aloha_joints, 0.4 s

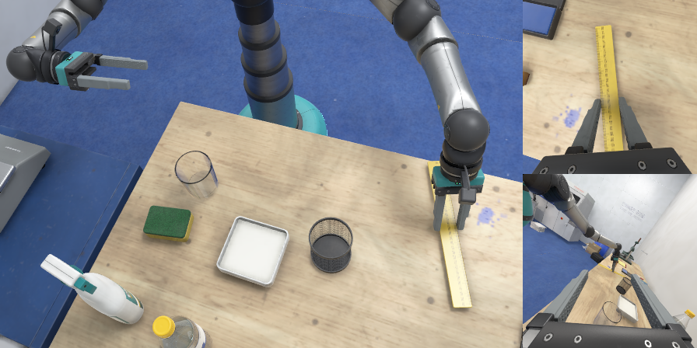R joints 46 36 -27 81 -48 86 -95, 420 -64 257, -19 98 -7, 88 20 44, 80. L joints 34 58 -12 54 -126 74 -5, 445 585 24, 34 13 -93, 34 -94 -1, 33. Torso joints 305. Camera 866 473 938, -40 -28 -87, -35 93 -13
[0.600, 1.015, -0.202, 0.948, -2.191, 1.285, -0.079, 0.41, 0.794, 0.637, -0.473, 1.416, -0.833, 1.501, -1.656, 1.00, 0.305]

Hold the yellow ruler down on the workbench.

[0.625, 1.044, -0.203, 0.989, -2.180, 1.340, -0.060, 0.00, 0.795, 0.637, -0.473, 1.415, -0.833, 1.501, -1.656, 1.00, 0.305]
